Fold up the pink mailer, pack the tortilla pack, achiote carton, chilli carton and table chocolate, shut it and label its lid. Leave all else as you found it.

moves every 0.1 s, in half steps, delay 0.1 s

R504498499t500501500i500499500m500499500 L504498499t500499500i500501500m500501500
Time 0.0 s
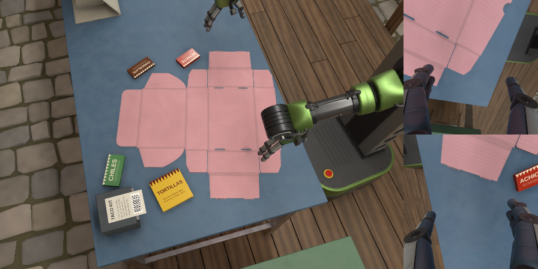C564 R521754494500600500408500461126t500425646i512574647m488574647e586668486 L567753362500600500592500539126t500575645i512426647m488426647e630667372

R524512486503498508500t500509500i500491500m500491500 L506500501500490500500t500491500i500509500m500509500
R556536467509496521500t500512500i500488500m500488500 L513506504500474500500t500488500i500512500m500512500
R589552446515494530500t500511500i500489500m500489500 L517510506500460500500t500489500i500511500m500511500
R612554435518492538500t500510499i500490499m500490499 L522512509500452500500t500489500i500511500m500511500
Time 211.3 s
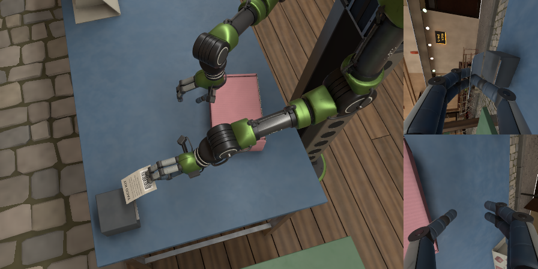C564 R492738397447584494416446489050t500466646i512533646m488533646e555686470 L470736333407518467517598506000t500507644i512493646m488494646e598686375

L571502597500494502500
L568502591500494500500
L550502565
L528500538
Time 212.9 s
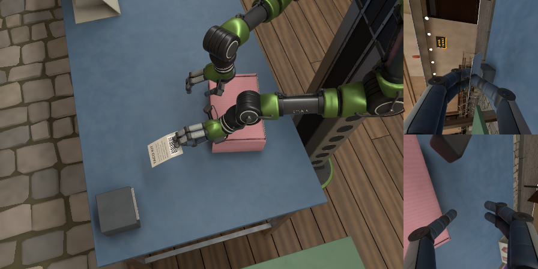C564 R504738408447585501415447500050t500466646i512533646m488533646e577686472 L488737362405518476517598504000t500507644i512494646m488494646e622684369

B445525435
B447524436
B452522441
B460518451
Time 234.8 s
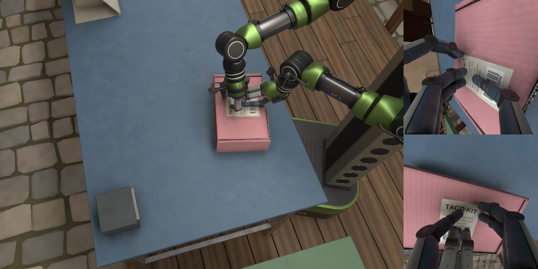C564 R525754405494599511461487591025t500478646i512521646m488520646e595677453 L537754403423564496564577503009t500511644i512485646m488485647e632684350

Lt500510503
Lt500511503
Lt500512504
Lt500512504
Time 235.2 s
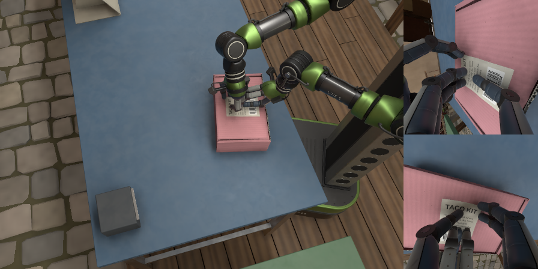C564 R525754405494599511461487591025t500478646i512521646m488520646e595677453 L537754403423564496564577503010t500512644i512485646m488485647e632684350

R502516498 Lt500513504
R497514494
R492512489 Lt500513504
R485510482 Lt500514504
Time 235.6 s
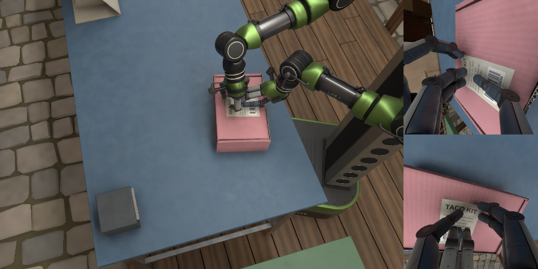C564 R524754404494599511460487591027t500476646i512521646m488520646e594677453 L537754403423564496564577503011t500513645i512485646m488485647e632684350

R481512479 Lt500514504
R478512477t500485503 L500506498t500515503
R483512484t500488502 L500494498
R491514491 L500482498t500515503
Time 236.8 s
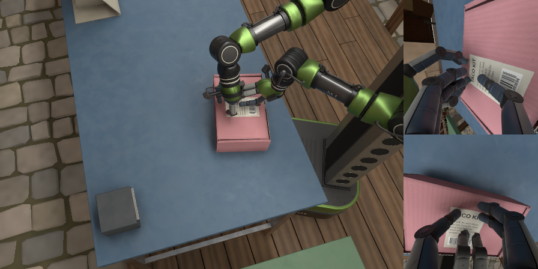C564 R521754400495599511460488591030t500474646i512521646m488520646e589674450 L532751402423564496564577503016t500519646i512485646m488485647e631685352

Rt500498501 L498522500
Rt500499501 L498522500
hold
Rt500500501
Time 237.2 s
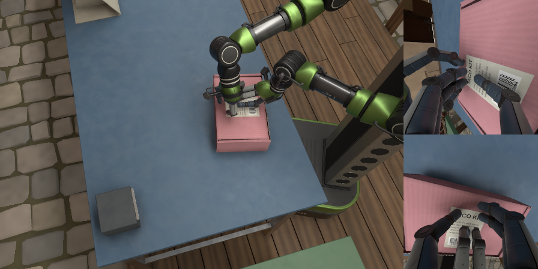C564 R521754400495599511460488591029t500475646i512521646m488520646e589674450 L532754402423564496564577504010t500512644i512485646m488485647e630685353

Rt500500501 L498508500t500505501
Rt500501501 Lt500507502
hold
Rt500501500 Lt500509503
Rt500502500 Lt500510503
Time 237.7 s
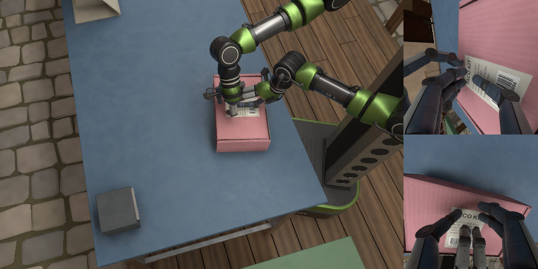C564 R521754400495599511460488591028t500476646i512521646m488520646e589674450 L532754402423564496564577504009t500511643i512485646m488485647e630685353

Lt500511504
Rt500502500 L500506500t500512504
L512506500t500512504
Rt500502500 L527508502t500513504
Rt500502500 L541508502500500498500t500514504
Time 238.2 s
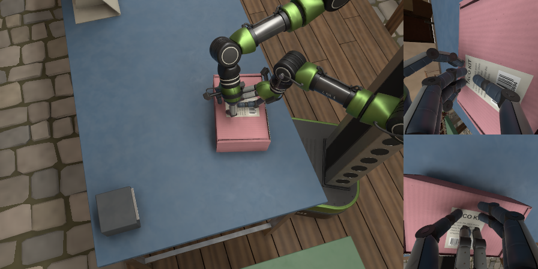C564 R521754400495599511460488591026t500477646i512521646m488520646e589674450 L533754402423564496563577504010t500513644i512485646m488485647e630685352

L549508501
L551508500t500515504
Rt500502501 L551508500t500516504
L551510500
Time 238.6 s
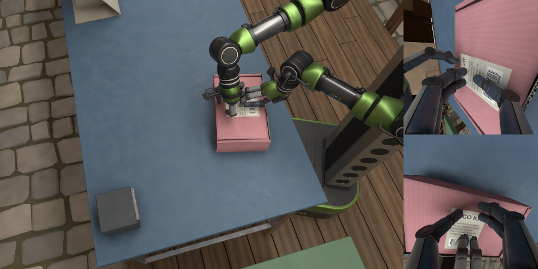C564 R521754400495599511460488591026t500477645i512521646m488520646e589673450 L539754403423564496564577504011t500513644i512485646m488485647e633684348

Rt500502501 L549510501t500516504
R501502506 L536510501t500517504
R503492506 L522506499t500518504
R505470505 L514496498
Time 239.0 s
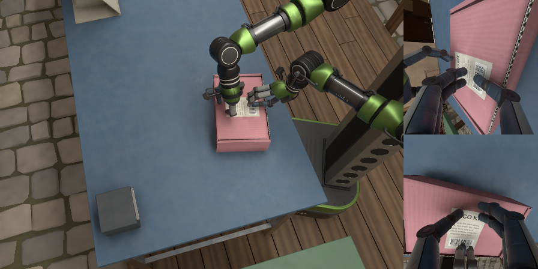C564 R521754400495599512460487591025t500478646i512521646m488520646e590674450 L545754403423564496564577504011t500514645i512485646m488485647e634683344

R504450501 L514482498t500519505
R504452499t500499499 L530458499
L553438500t500515503
L583432504t500508501
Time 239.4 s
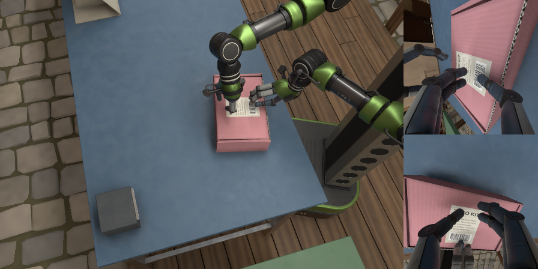C564 R521748400494599512461486591024t500479646i512521646m488520646e592675451 L548750403424564496564576504026t500528649i512485646m488485647e635682341

Rt500499500 L602438505t500491498
L583458504t500486497
Lt500487497
Lt500493498
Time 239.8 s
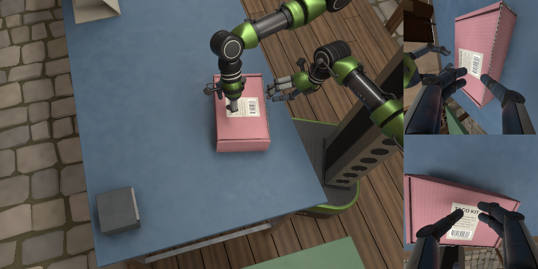C564 R521747400494599513461486591025t500478645i512521646m488520646e592675451 L561741404423564496564577504019t500521647i512485647m488485647e634679330

hold
R502498502
hold
hold
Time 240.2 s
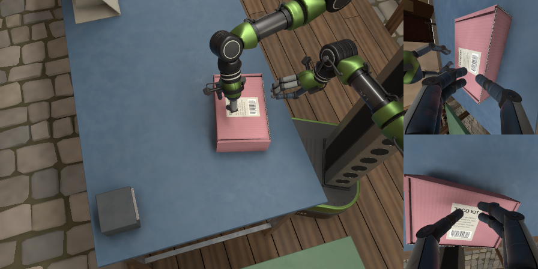C564 R521747400494599513461486591025t500478645i512521646m488520646e591675451 L563741404424564496564577504015t500517646i512485647m488485647e633679330

hold
L505500503
L507500505
hold
hold
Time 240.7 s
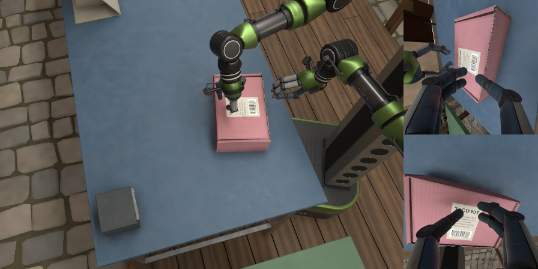C564 R521747400494599513461486591025t500478645i512521646m488520646e592675451 L563741404424564496564576504015t500517646i512485647m488485647e633679330

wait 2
R502494502t500492500i500508500m500508500 L508498501t500507500i500492500m500492500
R503488506t500484500i500516500m500516500 L516498500t500515500i500484500m500484500
R506470529t500477500i500523500m500523500 L522500497t500522500i500477500m500477500
R511452559i500518500m500518500 L524500496t500523500i500476500m500476500
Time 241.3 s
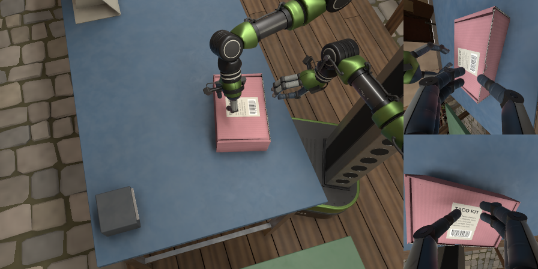C564 R521746400494599513460486591046t500467646i512531647m488531647e592675451 L564741404424564496564577504035t500527646i512475647m488475647e632678328

R514438581498502502500 L524500498
R516432593m500505500 L524500498
R516430595i500502500 L524500498
R516428595 L524500498
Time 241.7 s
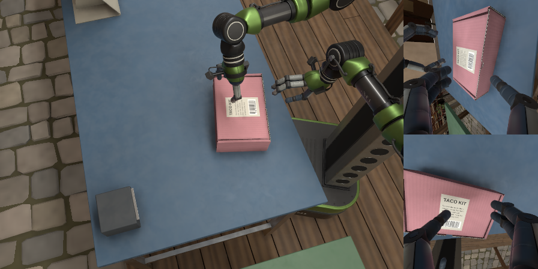C564 R523737412493599512461487591074t500454646i512545647m488545647e599680459 L568741403424564496564577504073t500546646i512456647m488456647e630678326

R516428595 L524498498i500499500
R515432589500502502500 L524498496
R512452565 L524500496
R508472537 L524500496
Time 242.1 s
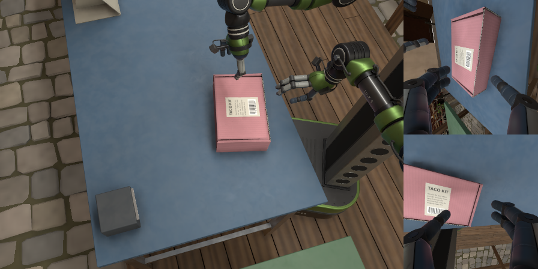C564 R525726427493599511462487592074t500454646i512545647m488545647e603682464 L571741403424564496564577504074t500546646i512455647m488455647e628677323

L524500498
L524498496
R502498502
hold
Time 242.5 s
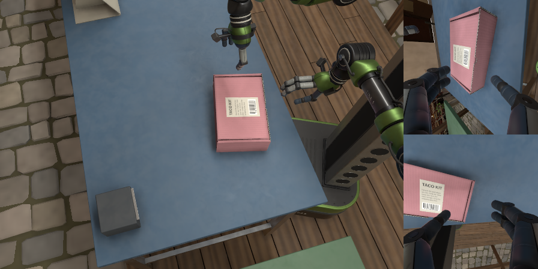C564 R525724430493599512462487592074t500454646i512545647m488545647e604682464 L575741402424564496564577503074t500546646i512455647m488455647e625676321

L506500501
hold
hold
hold
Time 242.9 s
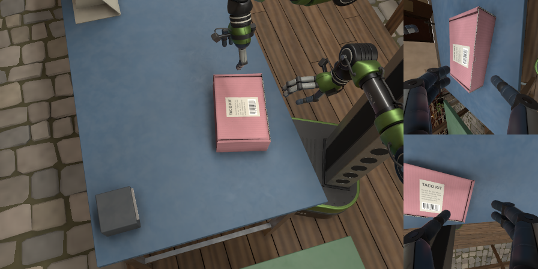C564 R525724430493599512462486592074t500454646i512545647m488545647e604682464 L576741402424564496564577504074t500546646i512455647m488455647e625676321

hold
hold
hold
hold
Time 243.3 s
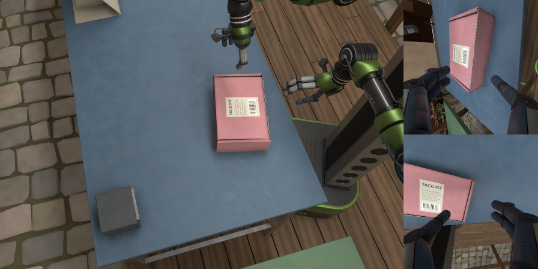C564 R525724430493599512462486592074t500454646i512545647m488545647e604682464 L576741402424564496564576504074t500546646i512455647m488455647e625676321

hold
hold
hold
